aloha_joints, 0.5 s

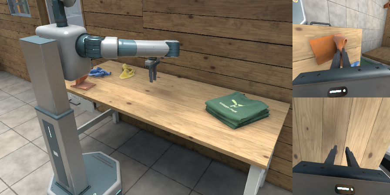R joints 83 47 -98 106 81 -79 -30, 582 -261 927, 0 0 -100, -100 0 0, 36. L joints 75 46 -107 133 68 -111 99, 380 345 907, -7 56 -83, -10 82 56, 8. Torso joints 787. Base. Camera -758 -1207 1648, 70 53 -47, 59 -81 -3
[1.308, 0.807, -1.875, 2.330, 1.180, -1.943, 1.735, 0.06, 1.451, 0.816, -1.716, 1.843, 1.421, -1.370, -0.520, 0.28, 0.787, 0.000, 0.000, 0.000]

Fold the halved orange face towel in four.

[1.311, 0.483, -2.108, 2.094, 1.273, -1.950, 1.919, 0.04, 1.451, 0.817, -1.716, 1.844, 1.422, -1.370, -0.520, 0.28, 0.787, 0.000, 0.000, 0.000]
